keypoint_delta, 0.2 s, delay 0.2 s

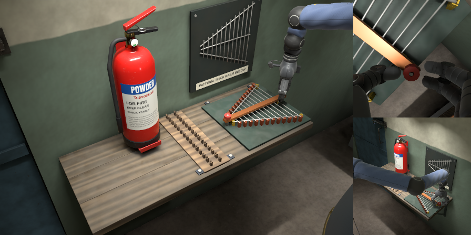R 465 871 1227, 0 100 0, 37 0 93, 39, tips 0 -31 159, 15 30 160, -15 30 160. Base. Camera 925, -1 63 77, 100 2 0

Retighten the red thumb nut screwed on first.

R500481499501501500500501500t500500500i500500500m500500500 B500500500
